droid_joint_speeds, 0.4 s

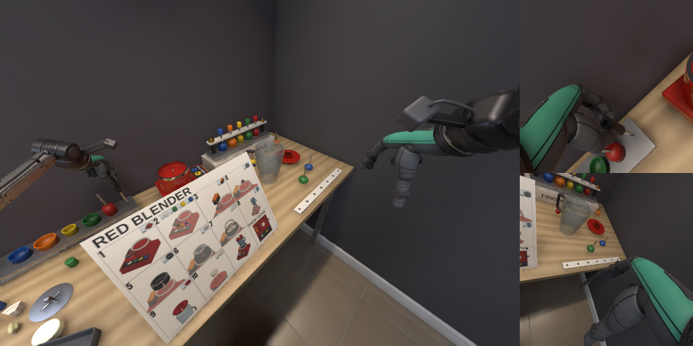R joints 42 75 -13 139 72 -94 51, 376 -249 338, 0 1 -100, 100 0 0, 96, tips 15 -12 123, 23 106 124, 6 106 125, -10 40 66, -21 39 60. L joints 48 58 -33 67 47 -62 32, 588 545 152, 3 -4 -100, -85 -52 0, 14, tips 15 -31 124, 24 -60 126, 6 -60 125, -10 -43 56, -22 -41 51. Torso joints 326. Base. Head 0 36. Camera 109 0 574, 78 0 -63, 0 -100 0

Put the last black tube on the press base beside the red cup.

[0.00, 0.00, 0.00, 0.00, 0.00, 0.00, 0.00, 0.00, 0.000, 0.000, 0.000, 0.000, 0.000, 0.000, 0.000, 0.000, 0.000, 0.000, 0.000, 0.000, 0.000, 0.000, 0.000, -0.06, -0.04, -0.02, -0.04, -0.06, 0.10, 0.03, 1.00, 0.000, 0.000, 0.000, 0.000, 0.000, 0.000, 0.000, 0.000, 0.000, 0.000, 0.000, 0.000, 0.000, 0.000, 0.000, 0.000, 0.000, 0.000, 0.000, 0.00, 0.00]
